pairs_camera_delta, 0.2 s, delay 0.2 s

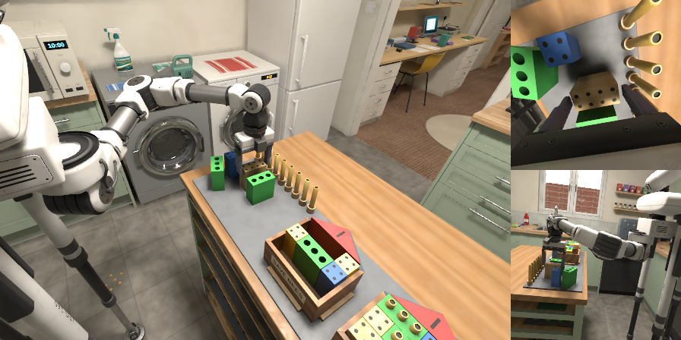R -6 -17 830, -4 78 63, 86 -30 42, 91. Base. Camera 606, 4 -77 -63

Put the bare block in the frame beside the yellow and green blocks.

position x=+0 y=+0 z=+0 rotation rx=+0.0 ry=+0.2 rz=+0.1 grip=-22 | base forward=+0 left=+0 turn_left=+0.0
